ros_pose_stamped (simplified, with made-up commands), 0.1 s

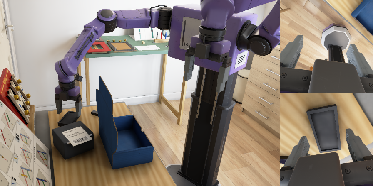R 600 -327 58, 0 0 -100, 51 -86 0, 79. L 528 257 382, 0 0 -100, 0 -100 0, 94. Camera 1179 592 677, -68 -59 -44, -68 73 5
right_pose: {position: {x: 0.5999, y: -0.3270, z: 0.0576}, orientation: {x: -0.964, y: -0.266, z: -0.001, w: 0.002}}
right_gripper: {position: 0.0790}
left_pose: {position: {x: 0.5276, y: 0.2574, z: 0.3821}, orientation: {x: -1.000, y: 0.000, z: 0.000, w: 0.000}}
left_gripper: {position: 0.0940}

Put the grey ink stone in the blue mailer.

right_pose: {position: {x: 0.6001, y: -0.3270, z: 0.0334}, orientation: {x: -0.964, y: -0.266, z: -0.001, w: 0.002}}
left_pose: {position: {x: 0.5277, y: 0.2572, z: 0.3821}, orientation: {x: -1.000, y: 0.000, z: 0.000, w: 0.000}}
